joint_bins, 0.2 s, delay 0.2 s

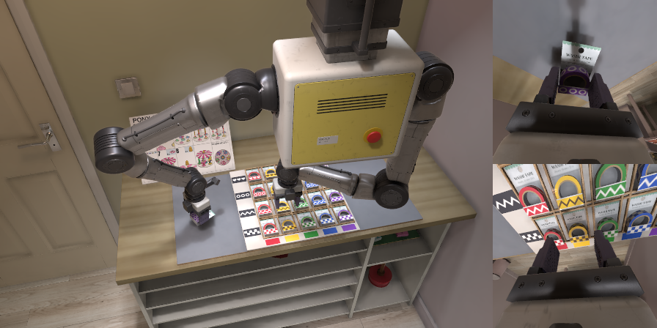R joints -7 1 -68 103 -6 -99 65, 131 93 120, 0 1 -100, 4 -100 -1, 60. L joints -6 73 -64 113 27 -45 6, 147 410 84, 0 1 -100, -84 -55 0, 50. Torso joints 707. Base. Camera -792 287 1183, 73 -5 -68, -11 -99 -5

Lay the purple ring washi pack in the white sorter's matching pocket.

131 146 142 141 141 130 125 163 137 100 128 132 122 95 154 136 128 128 128 128
